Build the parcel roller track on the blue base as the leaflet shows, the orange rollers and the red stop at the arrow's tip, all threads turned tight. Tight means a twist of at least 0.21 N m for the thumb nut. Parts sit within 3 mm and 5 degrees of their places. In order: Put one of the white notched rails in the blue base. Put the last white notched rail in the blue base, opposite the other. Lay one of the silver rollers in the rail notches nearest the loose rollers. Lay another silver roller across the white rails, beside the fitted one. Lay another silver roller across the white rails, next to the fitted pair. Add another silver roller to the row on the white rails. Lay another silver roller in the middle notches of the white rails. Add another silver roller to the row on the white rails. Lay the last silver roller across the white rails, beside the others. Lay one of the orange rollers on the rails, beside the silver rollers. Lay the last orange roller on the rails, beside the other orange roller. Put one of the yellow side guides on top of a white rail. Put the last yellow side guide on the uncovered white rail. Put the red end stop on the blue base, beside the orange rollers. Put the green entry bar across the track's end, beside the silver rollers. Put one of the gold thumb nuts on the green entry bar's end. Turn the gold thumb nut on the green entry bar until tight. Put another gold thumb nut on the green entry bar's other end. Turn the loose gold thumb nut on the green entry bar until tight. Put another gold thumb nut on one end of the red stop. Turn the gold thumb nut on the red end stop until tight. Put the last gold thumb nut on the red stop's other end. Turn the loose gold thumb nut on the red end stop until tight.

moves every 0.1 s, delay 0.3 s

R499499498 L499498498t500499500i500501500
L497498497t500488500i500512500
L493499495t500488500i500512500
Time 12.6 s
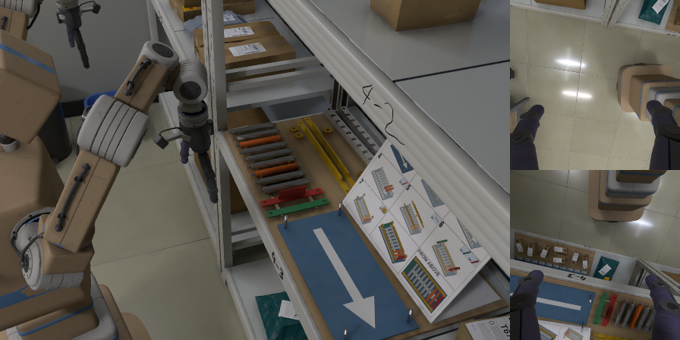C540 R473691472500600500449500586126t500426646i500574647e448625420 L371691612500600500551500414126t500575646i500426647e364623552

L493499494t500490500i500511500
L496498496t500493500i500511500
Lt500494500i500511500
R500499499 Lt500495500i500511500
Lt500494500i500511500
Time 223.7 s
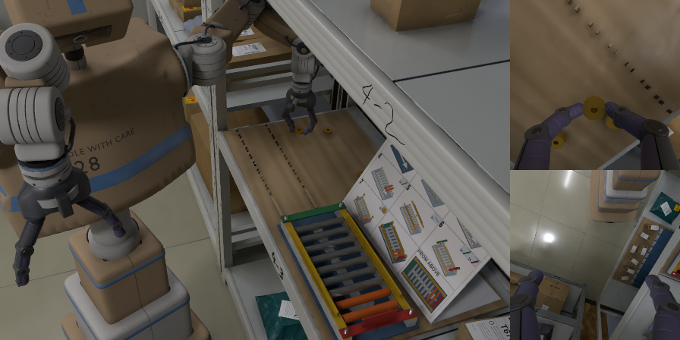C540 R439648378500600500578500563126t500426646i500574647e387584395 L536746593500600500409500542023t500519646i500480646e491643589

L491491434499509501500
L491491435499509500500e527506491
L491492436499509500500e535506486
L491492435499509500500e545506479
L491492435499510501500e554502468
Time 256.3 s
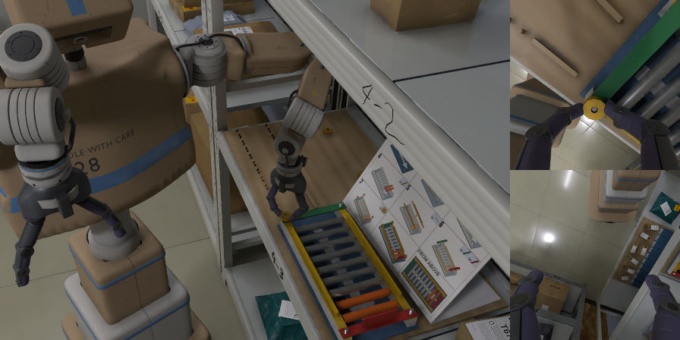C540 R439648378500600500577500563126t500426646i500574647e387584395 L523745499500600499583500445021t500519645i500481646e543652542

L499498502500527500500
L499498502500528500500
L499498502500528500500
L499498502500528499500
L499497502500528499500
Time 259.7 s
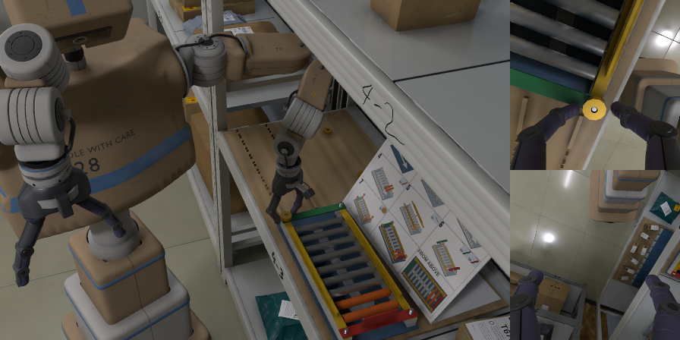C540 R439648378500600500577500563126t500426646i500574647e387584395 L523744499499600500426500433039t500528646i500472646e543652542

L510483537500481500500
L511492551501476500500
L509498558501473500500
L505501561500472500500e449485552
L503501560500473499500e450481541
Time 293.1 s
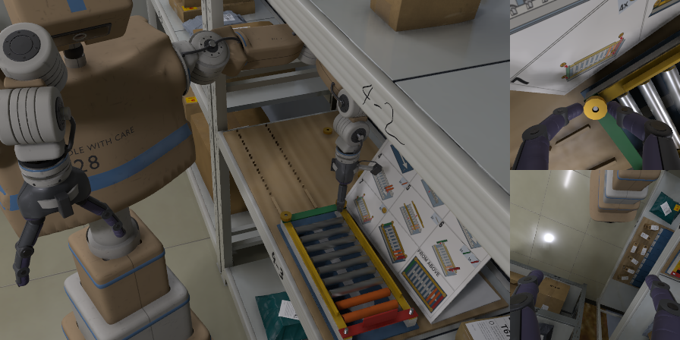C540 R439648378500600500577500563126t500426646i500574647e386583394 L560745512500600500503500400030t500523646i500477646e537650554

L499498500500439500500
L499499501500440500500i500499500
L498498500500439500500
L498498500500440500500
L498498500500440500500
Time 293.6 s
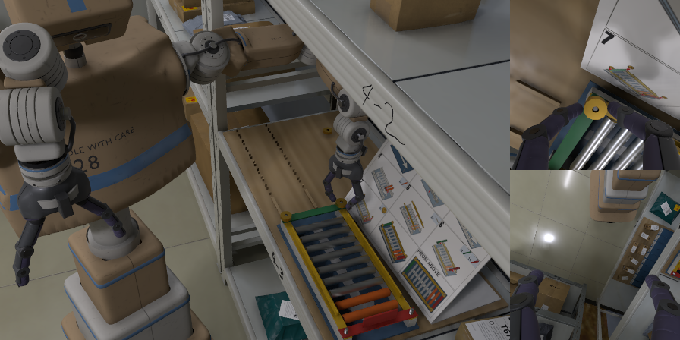C540 R439648378500600500577500563126t500426646i500574647e386583394 L560745512500600500591500458031t500524646i500477646e537651554

L499498500500440500500
L499499500500439500500
L499499501500439500500
L499498500500439500500
L498498501500439500500
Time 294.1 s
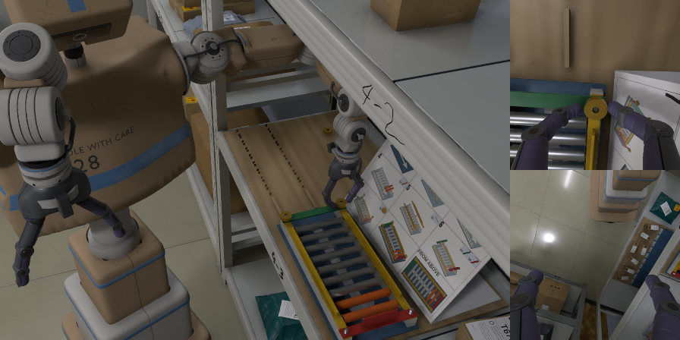C540 R439648378500600500577500563126t500426646i500574647e386583394 L560745512500600500579500562032t500524646i500476647e537651554

L498498500500438500500e502499498
L499498500500438500500
L499498500500439500500
L498499501500439500500
L499498500500439500500
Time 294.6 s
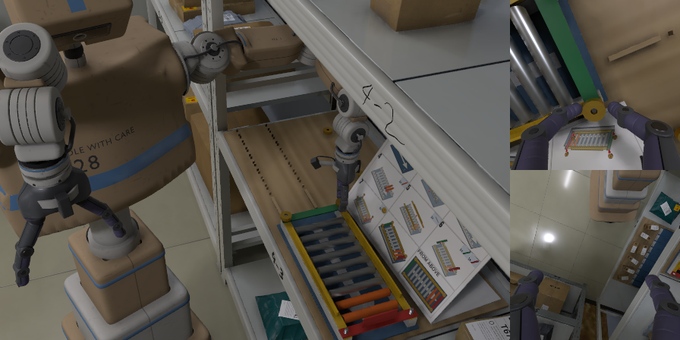C540 R439648378500600500577500563126t500426646i500574647e386583394 L560745512500600500480500598032t500524646i500476647e537651554

L499498500500440500500
L499498500500439500500
L498499500500444500500
L498499500500463499500
L499498500500486499500
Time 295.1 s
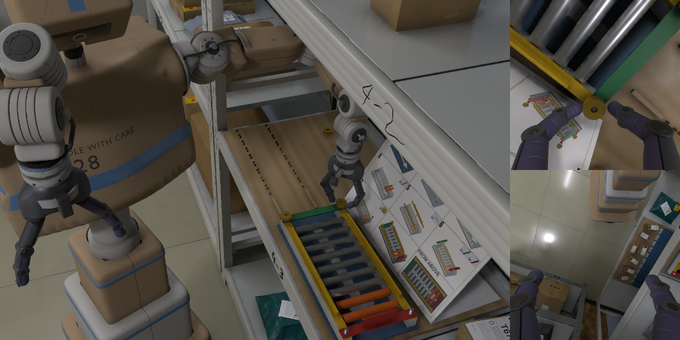C540 R439648378500600500577500563126t500426646i500574647e386583394 L560745512500600500403500526032t500524646i500476647e537651553

hold
L499498500499500500500
hold
L498498501500500500500
Lt500495500i500505500
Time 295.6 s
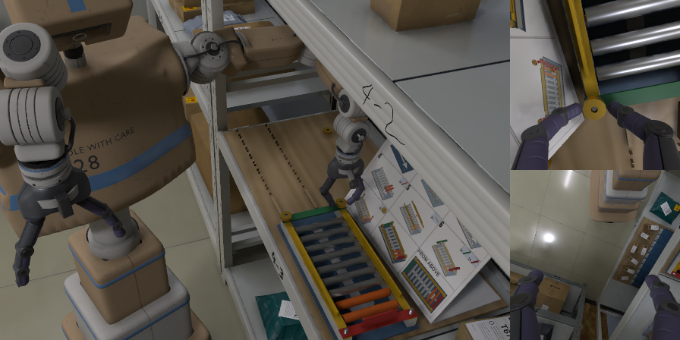C540 R439648378500600500577500563126t500426646i500574647e386583394 L560745512500600500402500482032t500524646i500476647e537651554

L498498500500502500500
L499499500500508500500t500495500i500505500
L499499500500527500500t500499499i500502499
L498499500500547500500t500489496i500516494
L498498500500558500500t500480491i500529486
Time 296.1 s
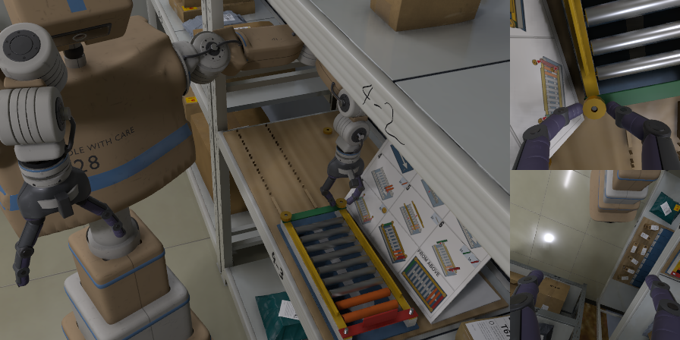C540 R439648378500600500577500563126t500426646i500574647e386583394 L560745512500600500401500485026t500521646i500478647e537651554

L498498500500561500500t500474488i500537480
L499498500500561500500i500537480
L498498500500560500500
L498498500500561500500
L498498500500559500500
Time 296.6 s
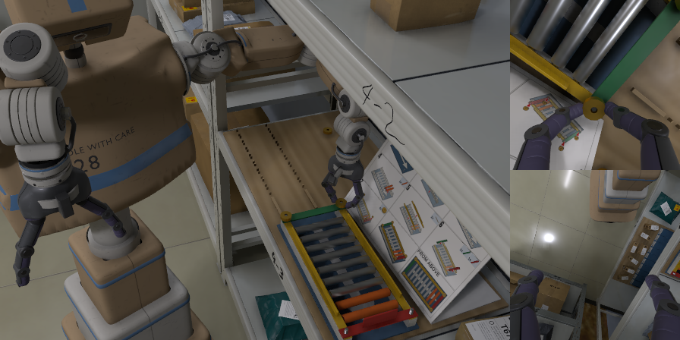C540 R439648378500600500577500563126t500426646i500574647e386583394 L560745512500600500427500568021t500518645i500480646e537651554

L498498500500548500500
L498497500500536500500
L498497500500529500500
L498498500500527500500
L497498500500526500500
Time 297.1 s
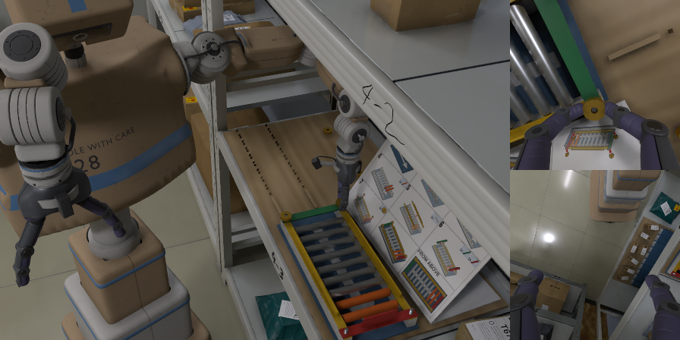C540 R439648378500600500577500563126t500426646i500574647e386583394 L560745512500600500515500599021t500518645i500481646e537651554

L497497500500527500500
L497497500500527500500
L497498500500528500500
L497498500500528500500e502496499
L497497501500527500500
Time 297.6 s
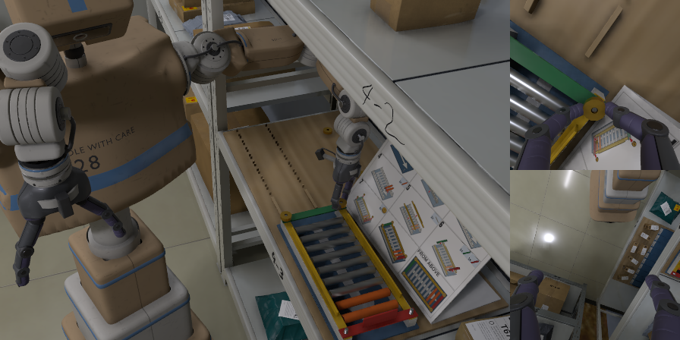C540 R439648378500600500577500563126t500426646i500574647e386583394 L560745512500600500561500579021t500518645i500481646e537651554

L497497501500527500500
L497498501500527500500
L497498501500528500500
L497497501500528500500
L497497501500527500500
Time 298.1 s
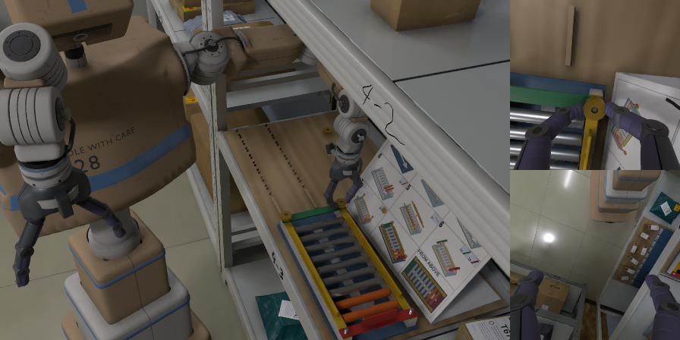C540 R439648378500600500578500563126t500426646i500574647e386583394 L560745512500600500591500541021t500519645i500481646e538650553

L497498501500527500500
L497498501500527500500
L498497501500528500500
L498497501501528500500
L497497501501527500500
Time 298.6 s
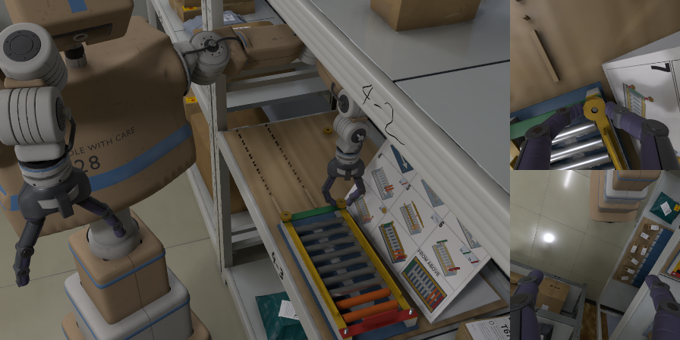C540 R439648378500600500577500563126t500426646i500574647e386583394 L560745512500600500600500497021t500519645i500481646e537650554

L498497501500527500500
L498498501500527500500
L498497501500527500500
L498497501500527500500
L498497501500527500500
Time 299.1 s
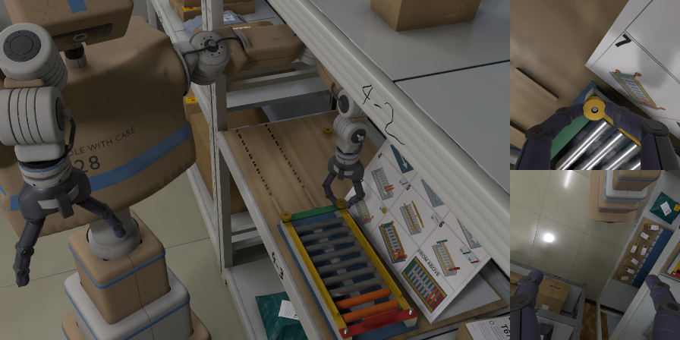C540 R439648378500600500577500563126t500426646i500574647e386583394 L560745512500600500583500445021t500519645i500481646e537650554

L498497501500528500500
L498497501501528500500
L498497501501527500500
L498497501500527500500
L498497501500527500500
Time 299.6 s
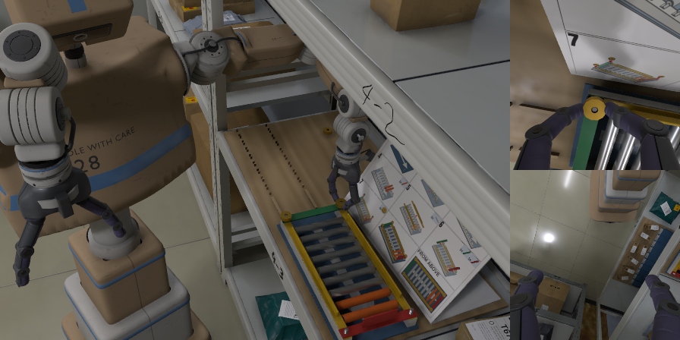C540 R439648378500600500577500563126t500426646i500574647e386583394 L560745512500600500547500412021t500519646i500481646e538650553

L498497501500527500500
L498497501500527500500
L498497501500528500500
L498497501500527500500
L498497501500527500500
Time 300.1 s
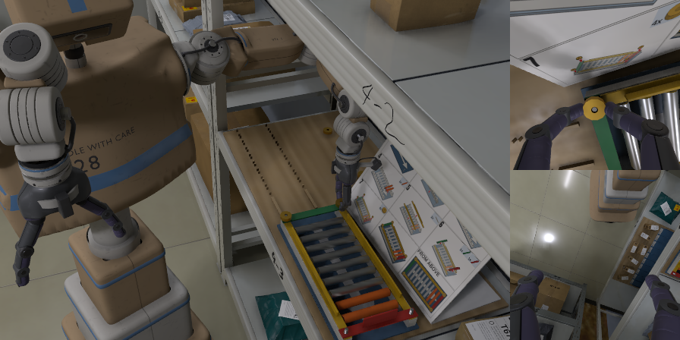C540 R439648378500600500577500563126t500426646i500574647e386583394 L560745512500600500499500400021t500519645i500481646e538650553

L498497501500527500500
L499497501500528500500
L499497501500527499500
L498497501500521499500
L498497501500514500500
